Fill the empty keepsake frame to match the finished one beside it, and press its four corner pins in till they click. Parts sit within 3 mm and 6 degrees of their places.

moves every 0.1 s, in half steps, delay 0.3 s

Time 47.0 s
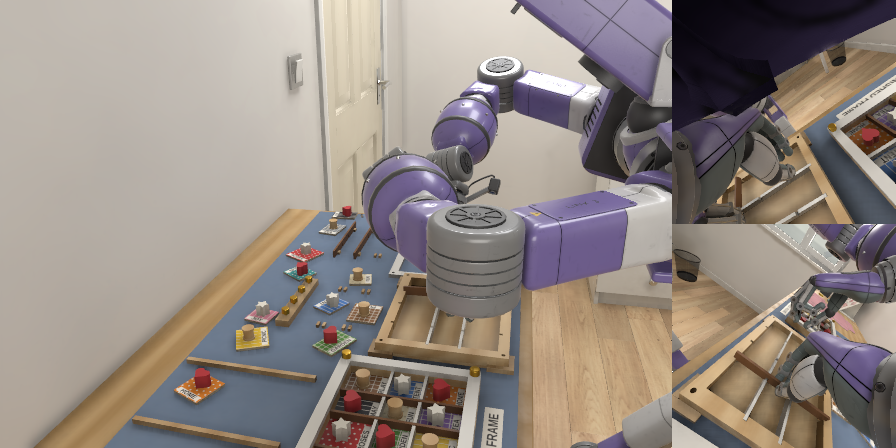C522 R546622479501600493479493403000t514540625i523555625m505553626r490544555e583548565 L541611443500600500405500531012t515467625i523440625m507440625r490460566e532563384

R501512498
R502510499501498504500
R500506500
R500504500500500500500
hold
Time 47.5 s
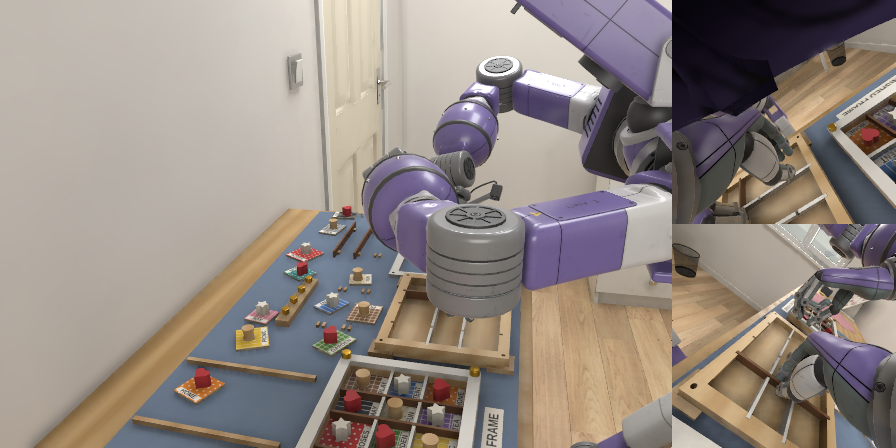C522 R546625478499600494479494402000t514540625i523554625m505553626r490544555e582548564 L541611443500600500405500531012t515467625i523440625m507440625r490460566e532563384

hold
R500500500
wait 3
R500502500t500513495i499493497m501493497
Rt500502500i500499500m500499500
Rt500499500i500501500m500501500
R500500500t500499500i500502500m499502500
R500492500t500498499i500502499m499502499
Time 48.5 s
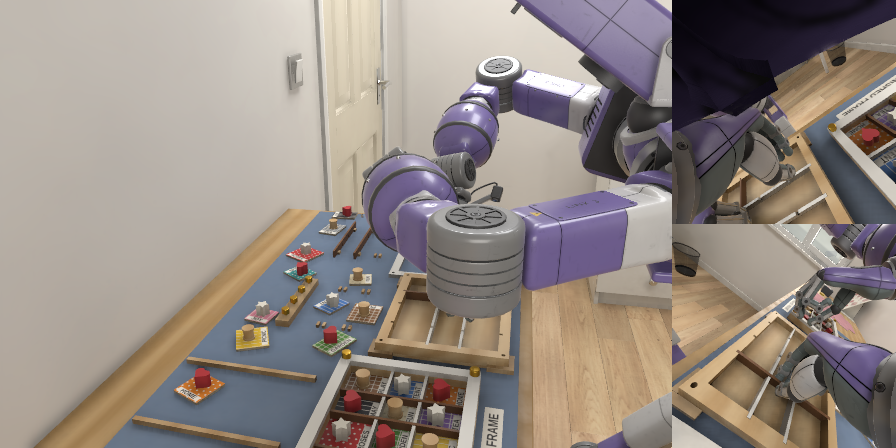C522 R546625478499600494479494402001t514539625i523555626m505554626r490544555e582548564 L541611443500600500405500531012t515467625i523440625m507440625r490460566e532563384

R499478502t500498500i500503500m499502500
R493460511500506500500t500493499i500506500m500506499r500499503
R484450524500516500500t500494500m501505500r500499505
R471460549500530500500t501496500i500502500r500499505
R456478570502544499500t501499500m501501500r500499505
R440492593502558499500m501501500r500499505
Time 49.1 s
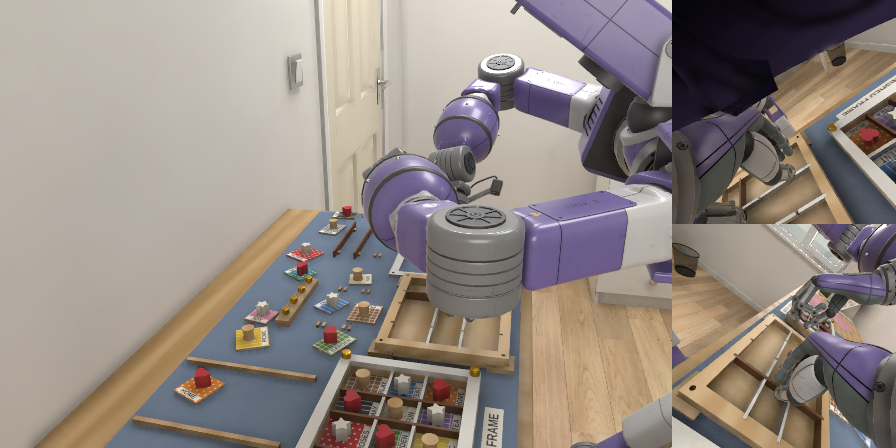C522 R545619480499600494476494403011t514534625i523561625m504559625r490543557e585545566 L541611443500600500405500531012t515467625i523440625m507440625r490460566e532563384

R433498604502566499500r500499504
R431500609501568498500r500499503
R431500609503568497500e522476504
R429500611503570497500e513484500
R427500612504570499500e504492499
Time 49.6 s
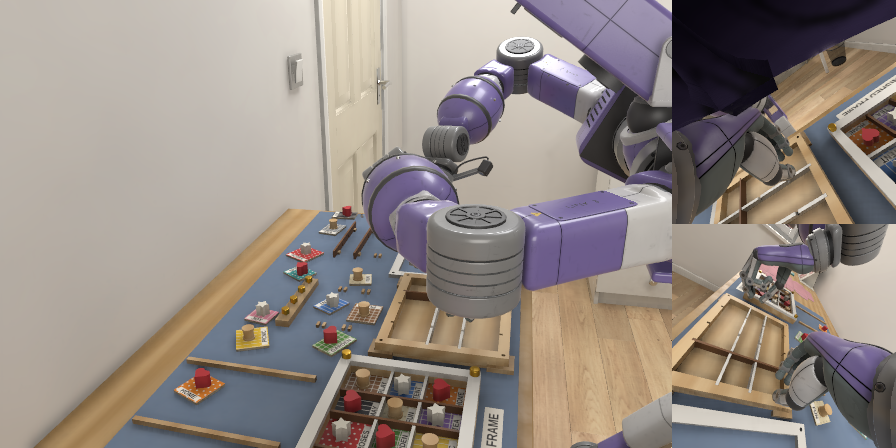C522 R532615501497600496436495423015t515532624i523561625m506562626r490541565e596538571 L541611443500600500405500531012t515467625i523440625m507440625r490460566e532563384

R429500609504568499500
R429500609502570499500
R430502607501568498500
R431504604501566498500e472520492
R440516593501558498500e471532494
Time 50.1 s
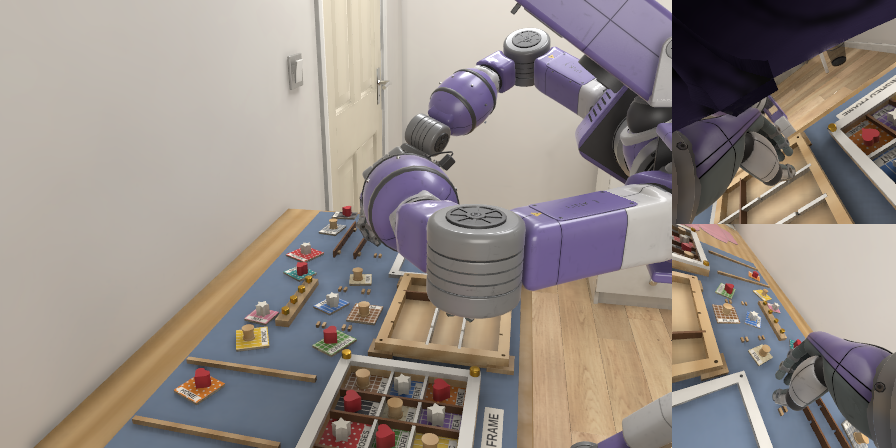C522 R514615529498600499403498474015t515532624i523561625m506562626r490541566e596536570 L541611443500600500405500531012t515467625i523440625m507440625r490460566e532563384

R454530575502546499500e469540495
R470534545502528499500e476538497
R482530522502516499500e485530498
R492518509e491516498
R499508502e498508501
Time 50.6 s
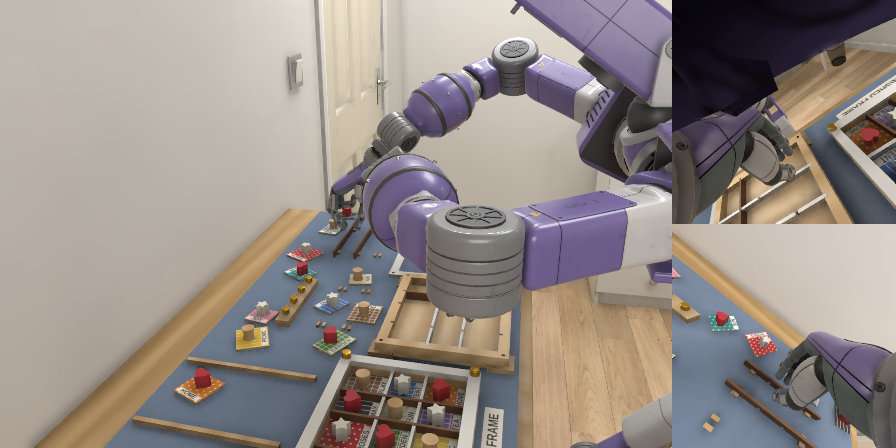C522 R499619552500600499403500523015t515532624i523561625m506562626r490541566e589543569 L541611443500600500405500531012t515467625i523440625m507440625r490460566e532562384

Re500500500
hold
hold
hold
R498504499500502500500
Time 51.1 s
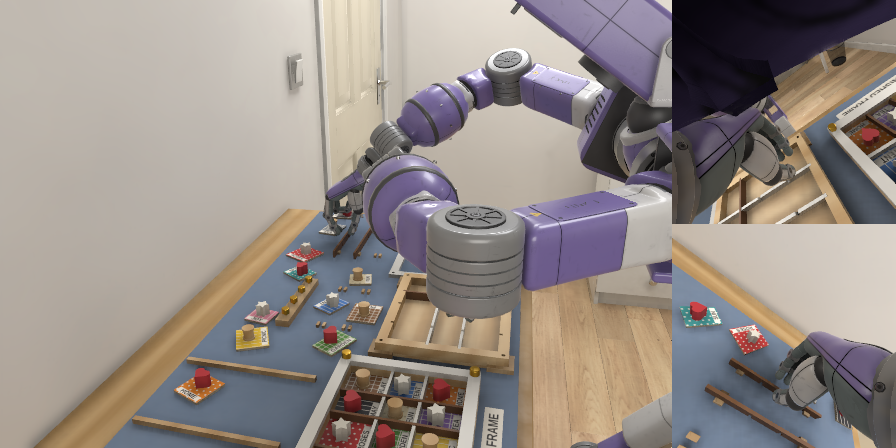C522 R498622554500600500404500527015t515532624i523561625m506562626r490541566e588545569 L541611443500600500405500531012t515467625i523440625m507440625r490460566e532563384

R496506499
R498510501
R500510500
R500510500
R500510500
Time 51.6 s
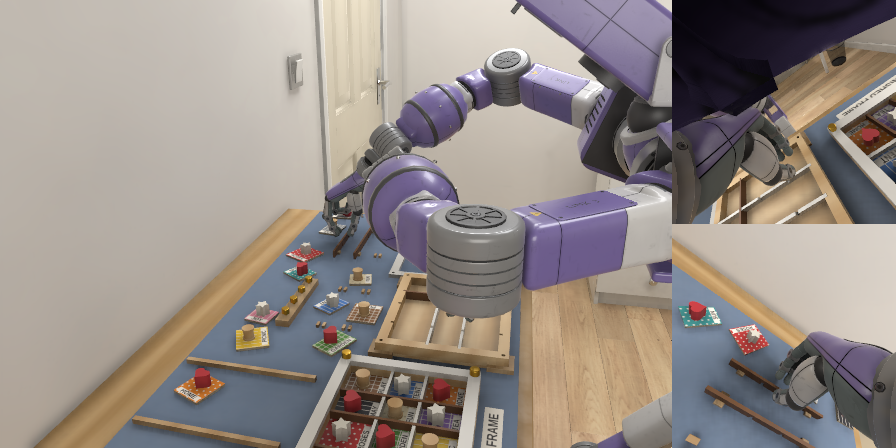C522 R497623554500600500404500528015t515532624i523561625m506562626r490541566e588546568 L541611443500600500405500531012t515467625i523440625m507440625r490460566e532563384

R500510500
R500510500
hold
hold
hold
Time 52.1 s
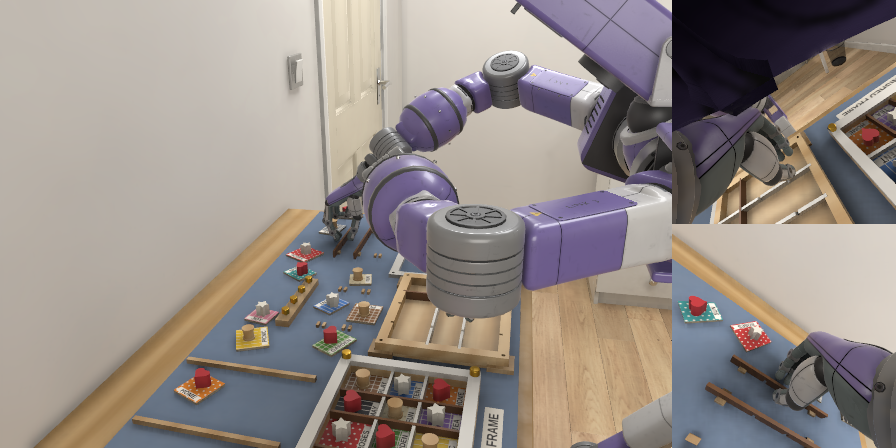C522 R497626554500600500404500528015t515532624i523561625m506562626r490541566e587547568 L541611443500600500405500531012t515467625i523440625m507440625r490460566e532563384

R500502500t500503500i501498500m500497500 L497500497500492500500
Rt500505500i501495500m500495500 L491500492500482500500
Rt500505500i500495500m500494500 L481498487500464500500
R500500500t500505500i500495500m500494500 L473496481500448500500
Rt500505500i500495500m500494500 L465494475500432500500
Rt500505500i500495500m500495500 L462494472500424500500e539494436
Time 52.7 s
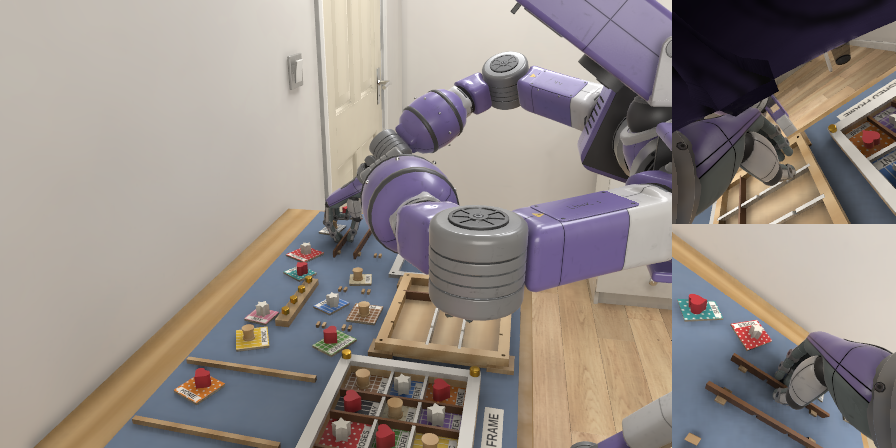C522 R497626554500600500404500528008t515535625i524558625m506558626r490541566e587547568 L540611442500600500403500522012t515467625i523440625m507440625r490460566e533563380

Rt500504498i499498499m500498498 L460494470500422500500e542492437
R500500500t501512495i498496497m499495496r500500498 L460494470499420502500e547492436
R502490499t502520491i498493496m499492494r500500497 L460496470499420502500e547498442
R502474499t502520492i498492497m499491495 L458492471501420502500e552496443
R511454497499494498500m500490495r500500497 L460494470502420499500
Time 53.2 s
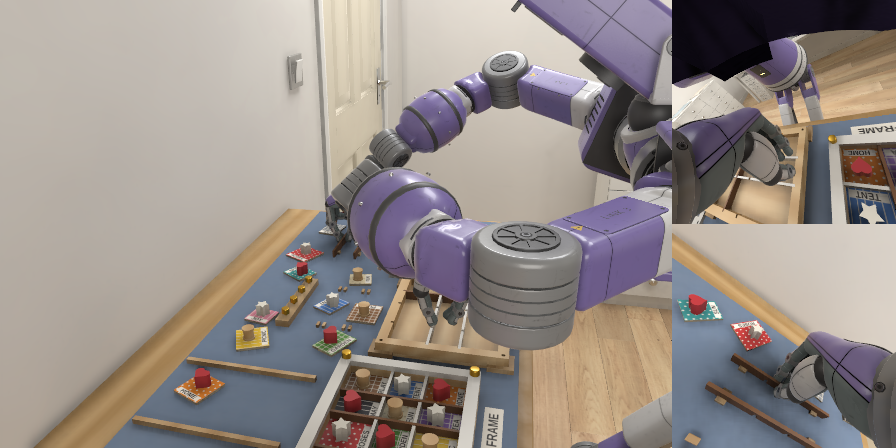C522 R497626554500600500404500528001t515538625i524554626m506554626r490541566e587547568 L531610435501600500408500461012t515467625i523440625m507440625r490460566e543562365

R526436490499488498500t502518493i498491496r500500497 L460492470500420500500
R552432478500476500500 L460492470500418500500
R576442469500464500500r500501497 L462494472501420502500
R599450460500452500500 L462494470501418502500
R609458454499446498500e600506541 L462494472500422500500
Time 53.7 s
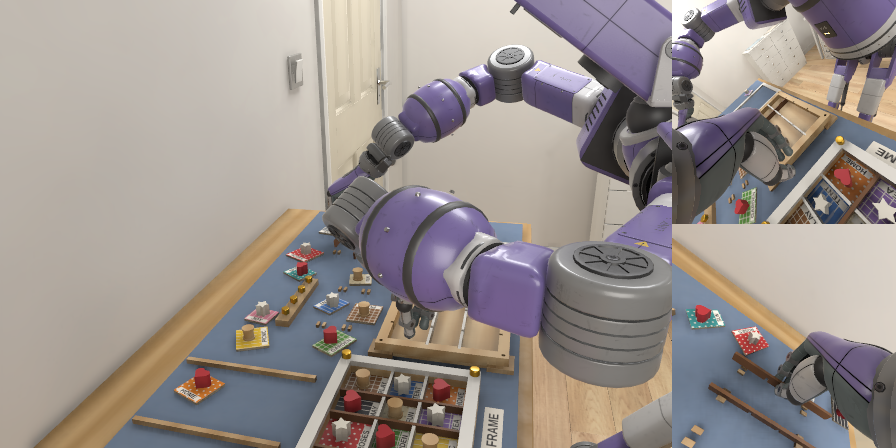C522 R501616552500600500403500523000t515540624i523554625m507554625r490541561e594541571 L520608428500600499456500410012t515467625i523440625m507440625r490460566e556562352

R606464455499448498500r500501497 L463494474500428500500
R595470461499454498500 L468496476500436500500
R565478472499468498500 L479496486501456502500
R540488481499478498500 L487498491500472500500
R519496492 L493500496
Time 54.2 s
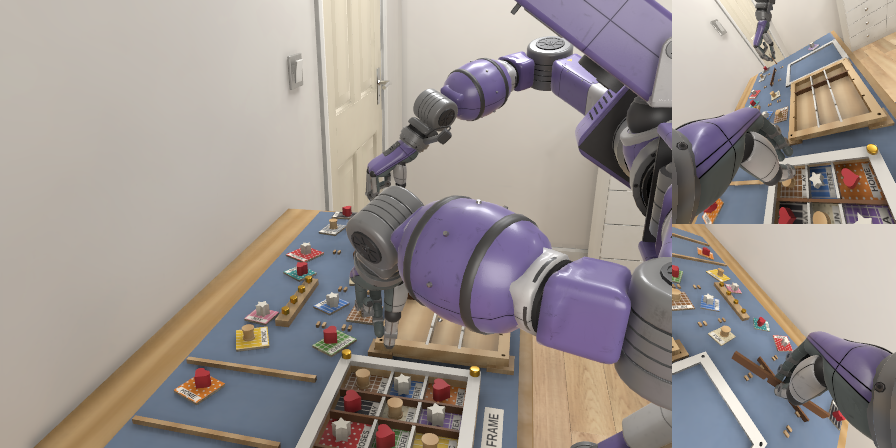C522 R526604542500600500402500481000t515540624i523554625m507554625r490542557e617541580 L511607421500600500523500403012t515467625i523440625m507440625r490460566e566562345

L498500499498496501500
R500500500
hold
hold
R501500502
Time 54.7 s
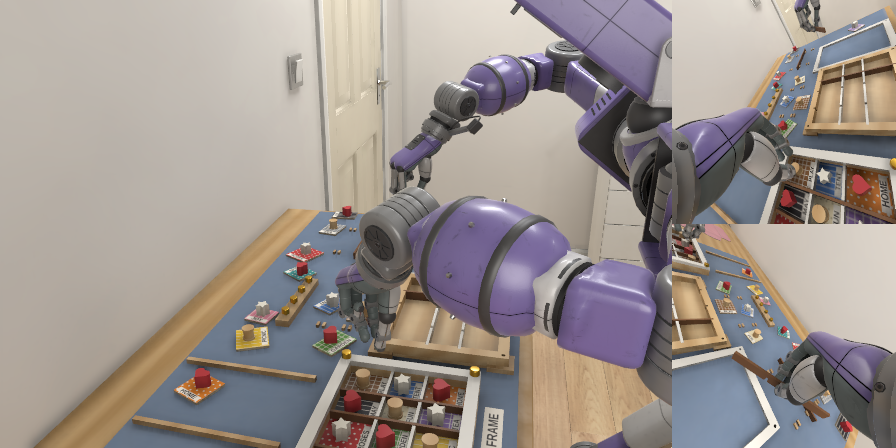C522 R534602539500600500405500468000t515540624i523554625m507554625r490542556e622543581 L508606419500600499540499409012t515467625i523440625m507440625r490460566e568562344

R502498506
R503498510500502500500
R507496515500504500500
R508496520500504500500e517496501
R512494526500506500500e521492500
R513492529500506500500i498492497m498490495r500501500e525494501
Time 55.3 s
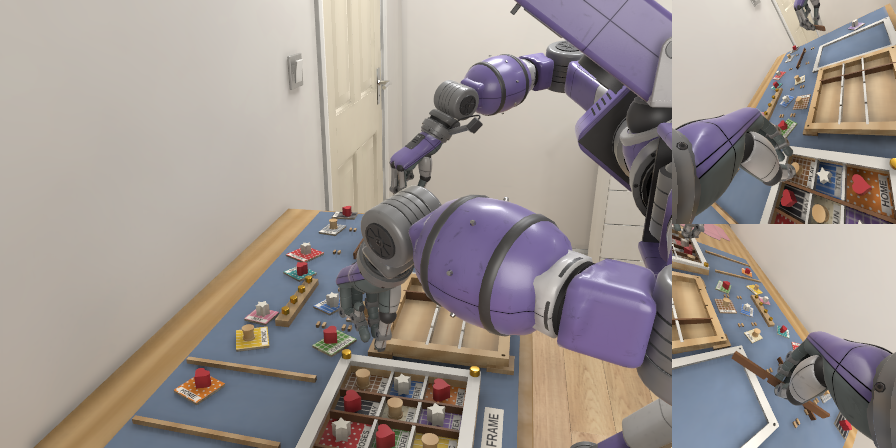C522 R534602540500600500405501469000t515540624i523554625m507554625r490542556e623543581 L508606419500600499540499409012t515467625i523440625m507440625r490460566e568562344

R516494531500508500500e530498501
R517492535500508500500e529496500
R519492536500508500500e534498500
R522492537500510500500e534500500
R524494537500510500500e535502500
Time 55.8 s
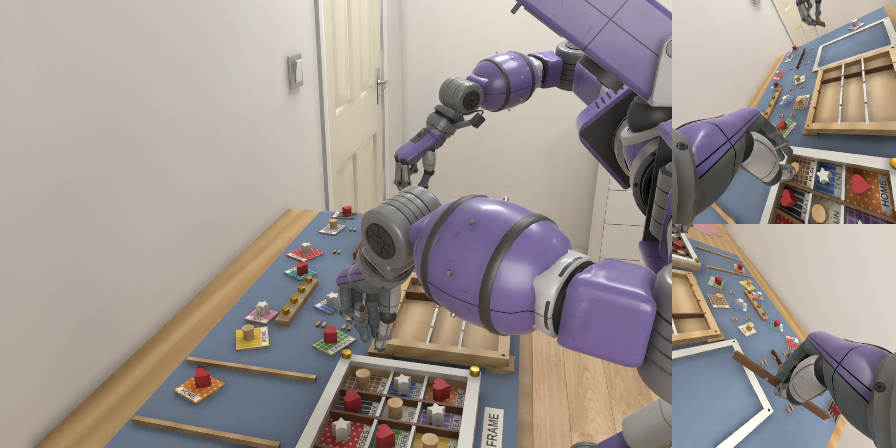C522 R537600547500600500403500475000t515540624i523554625m506553625r490543556e630542581 L508606419500600499540499408012t515467625i523440625m507440625r490460566e568562344

R524494537500510500500e537502499
R525496534499510498500e537504499
R526498532501510498500e533506498
R527500527502510499500e533510498
R526502523500510500500e533510498
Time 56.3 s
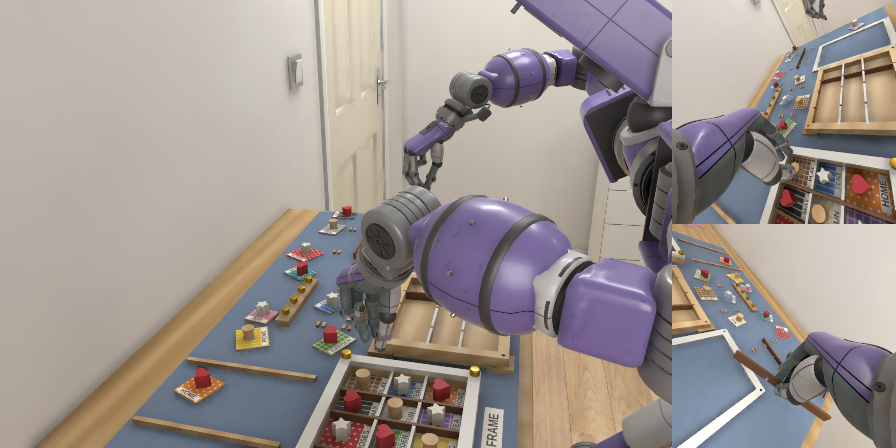C522 R543598557500600500401500483000t515540624i523555625m506553625r490543556e639543581 L508606419500600499540499408012t515467625i523440625m507440625r490460566e568562344

R526504517500508500500e530510497
R524508511502506499500e530530501
R521510502e517574507
R511510497e504598513
R506508492e495572506
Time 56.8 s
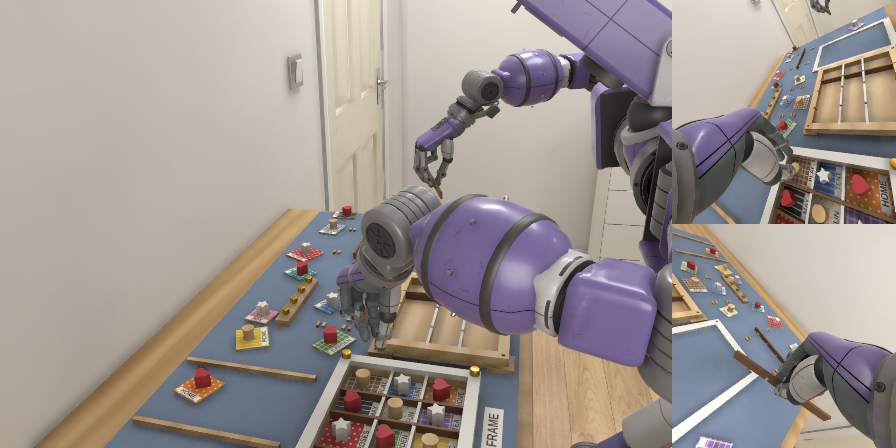C522 R550599563500600500400500491000t515540624i523555625m506553625r490543556e647548581 L508606419500600499540499408012t515467625i523440625m507440625r490460566e568562344

R503506491500498500500e496526501
R502506485500496500500e498504501 Le500500500
R501510481500494500500e494506502 Le500504500
R497510476499494498500e488514502 L500502500
R493502471500492500500e478542503
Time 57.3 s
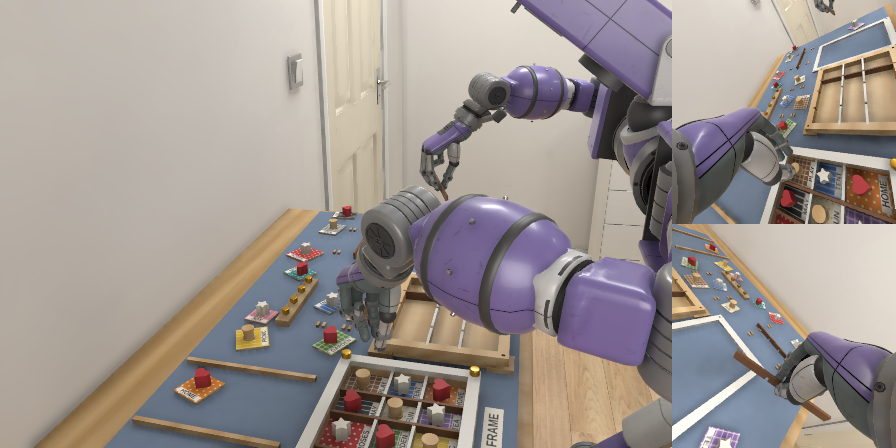C522 R552600561500600500400500491000t515540624i523555625m506553625r490543556e648561583 L508606419500600499540499408012t515467625i523440625m507440625r490460566e568561344

R490506466499490498500e472530504
R486504462499488498500e473504506
R489502464500488500500e478486504
R490500461500486500500e476492505
R490500461500484500500e474496504
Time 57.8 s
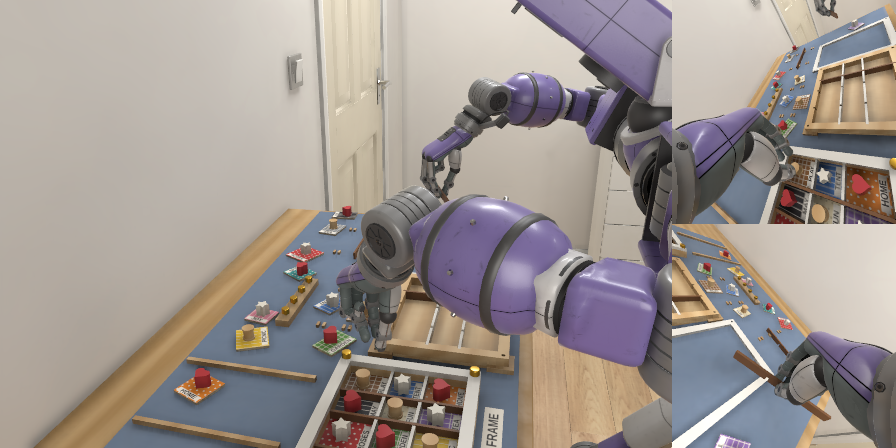C522 R551603554500600500401500484000t515540624i523555625m506553625r490543556e643566583 L508606419500600499540499409012t515467625i523440625m507440625r490460566e568561344

R490500461500484500500e471500502
R489498464500486500500e474494504
R491498465500486500500e473488502
R493496469500486500500e480488502
R495496470500486500500e484488503
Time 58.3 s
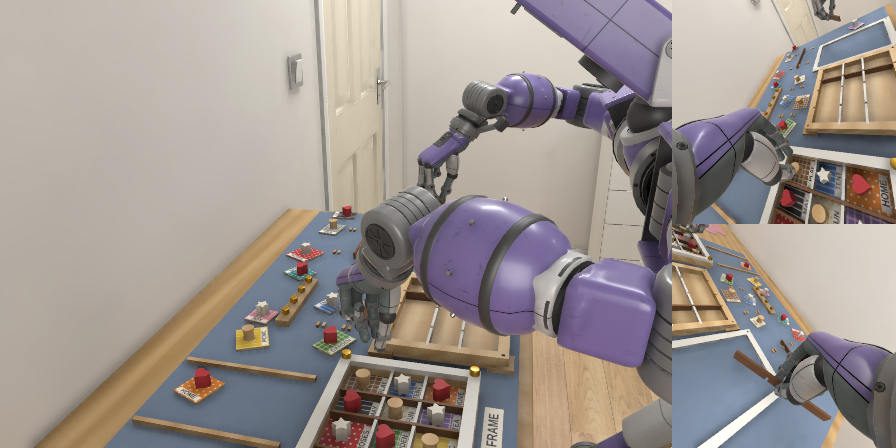C522 R548603544500600500404500471000t515540624i523555625m506553625r490543556e637565584 L508606419500600499540499409012t515467625i523440625m507440625r490460566e568562344

R494496475498488501500t501517493i499492497e484486501
R496496478498488501500e485486500
R497496482500490500500e490488501
R500496485500490500500e492488500
R500496487500492500500e494488502
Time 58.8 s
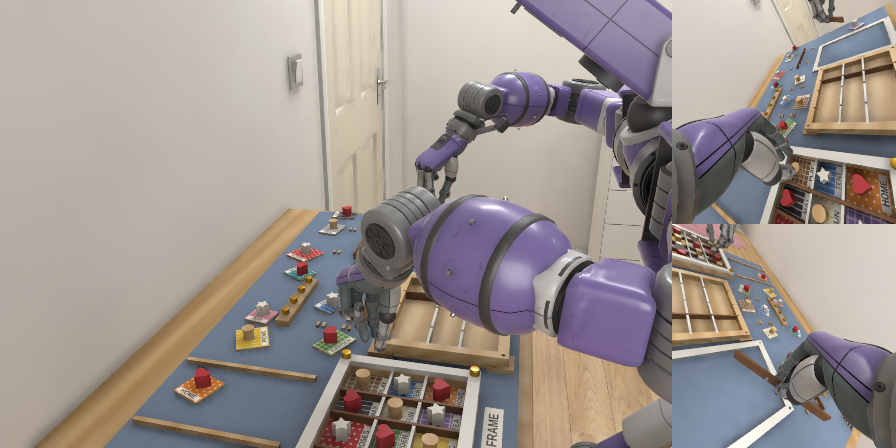C522 R546602537500600500408500460000t515540624i524554625m506553625r490543556e632562584 L508606419500600499540499409012t515467625i523440625m507440625r490460566e568562344

R499498490500494500500e494488502
R500498492500496500500e496490501
R500498494500496500500e497492503
Re498496501
R499500498500498500500
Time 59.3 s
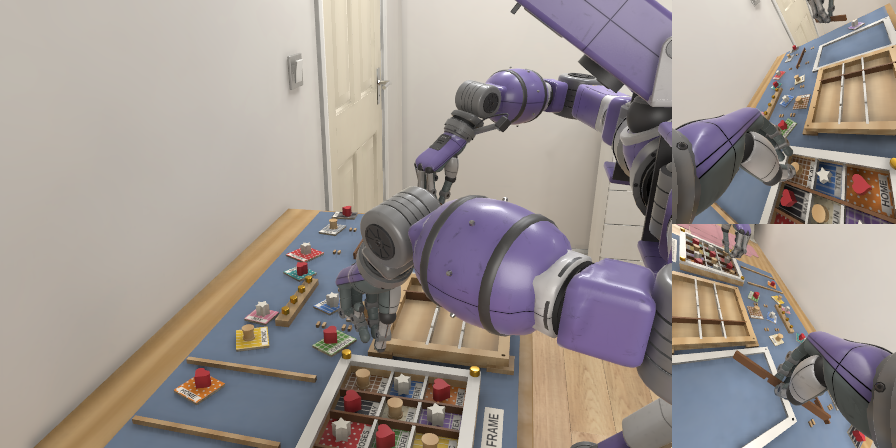C522 R546601533500600500411500454000t515540624i524554625m506553625r490543556e630559584 L508606419500600499540499408012t515467625i523440625m507440625r490460566e568562344

hold
R500500500
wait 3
R499500498
R500502487498494501500
R500504471498488501500
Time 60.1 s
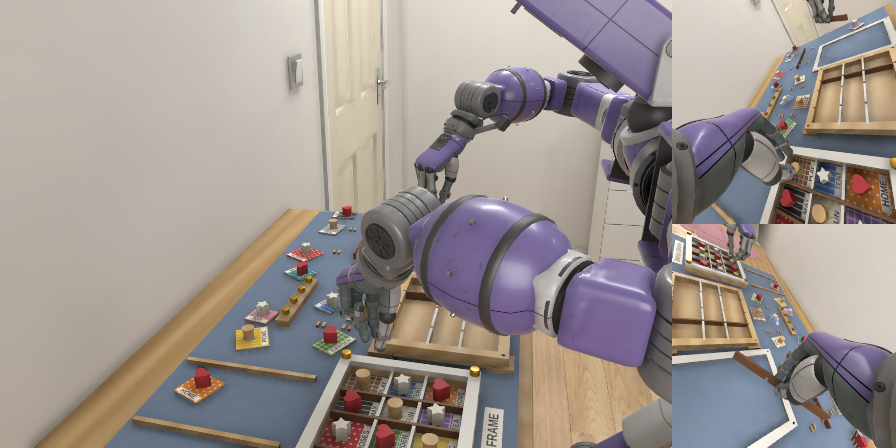C522 R546601533500600500412500452000t515540624i524554625m506553625r490543556e630558584 L508606419500600499540499409012t515467625i523440625m507440625r490460566e568561344

R497510440498478501500
R494516412496468501500e440494495
R493520387494458500500e417490488
R493522375494454500500
R493524368493452498500
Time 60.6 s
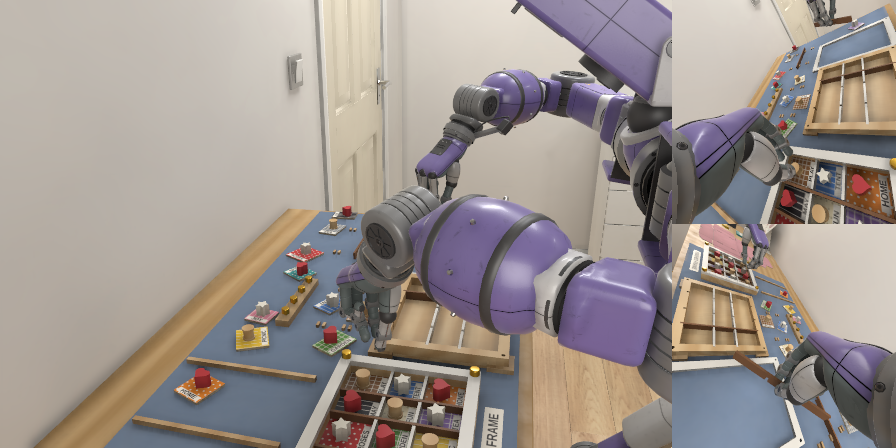C522 R546603521500600498420499440000t515540624i524554625m506553625r490543556e623558584 L508606419500600499540499409012t515467625i523440625m507440625r490460566e568561344

R493524366493450498500
R492524369493452498500e384512447
R494526370493452498500e384516433
R494532391496460499500e406522437
R496538411496468499500e426530441
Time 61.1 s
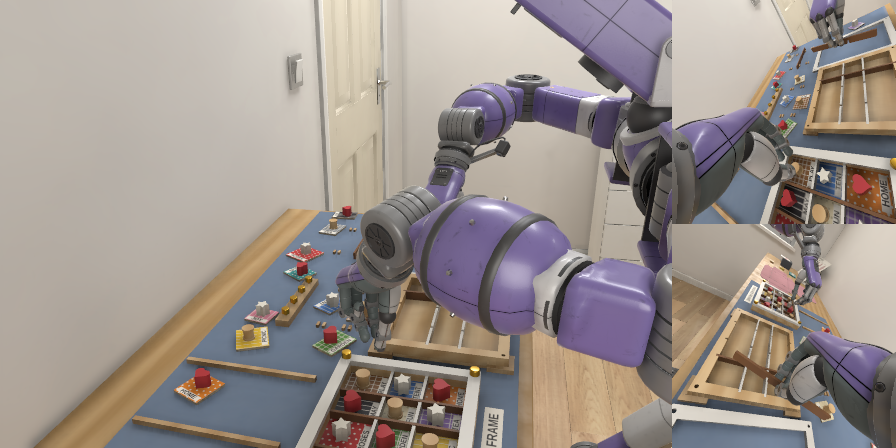C522 R544609488504600494452496412000t515540624i524554625m506553625r490543556e594559574 L508606419500600499540499409012t515467625i523440625m507440625r490460566e568562344

R496536445496480499500e457528463
R498530471498488499500e477522478
R499520490e491512492
hold
hold
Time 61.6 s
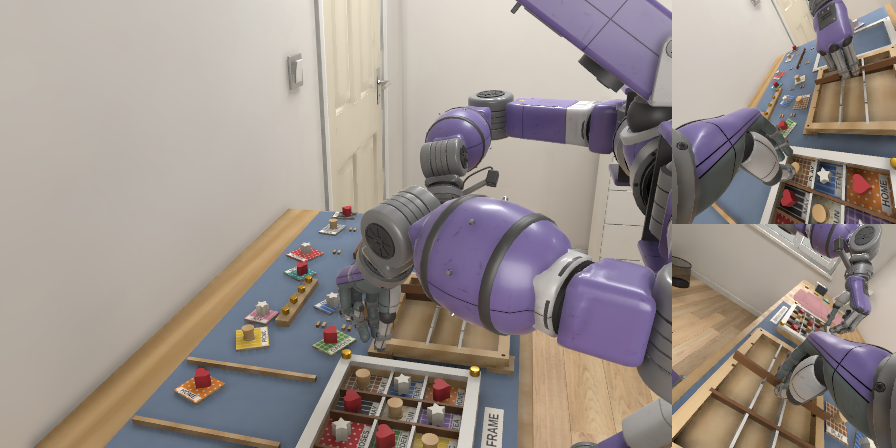C522 R543617468507599492475494403000t515540624i524554625m506553625r490543556e577565562 L508606419500600499540499408012t515467625i523440625m507440625r490460566e568561344

hold
hold
R501504502496500499500
R499510504492500500500
R499510502492500500500
R498506499
